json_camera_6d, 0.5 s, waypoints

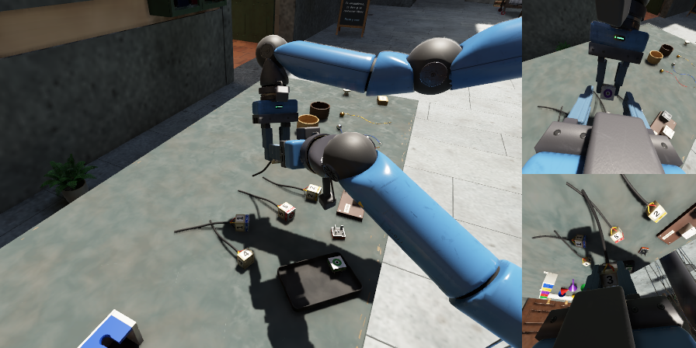R 37 -46 723, 5 98 19, 95 -11 30, 30. L 57 -51 658, -32 -13 94, 95 -10 30, 56. Camera 550, 1 -81 -58
{"right": {"position": [0.037, -0.046, 0.723], "rotation": [-0.317, -0.164, 0.934, 0.947, -0.105, 0.303], "gripper": 0.030}, "left": {"position": [0.057, -0.051, 0.658], "rotation": [-0.059, -0.987, -0.152, 0.947, -0.104, 0.305], "gripper": 0.056}}

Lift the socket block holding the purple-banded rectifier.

{"right": {"position": [0.037, -0.046, 0.723], "rotation": [-0.318, -0.161, 0.934, 0.947, -0.101, 0.305], "gripper": 0.016}, "left": {"position": [0.054, -0.050, 0.667], "rotation": [-0.061, -0.987, -0.152, 0.947, -0.105, 0.304], "gripper": 0.056}}
